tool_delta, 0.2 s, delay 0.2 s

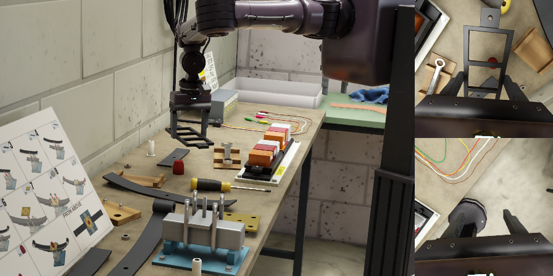R 475 441 2433, 0 100 0, 85 0 53, 79. L -30 492 1919, -1 100 0, -92 -1 -38, 80. Base. Camera 609, 1 25 97, 100 -5 0

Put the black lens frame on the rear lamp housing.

R500500501 L466406500501500519496 B500500500
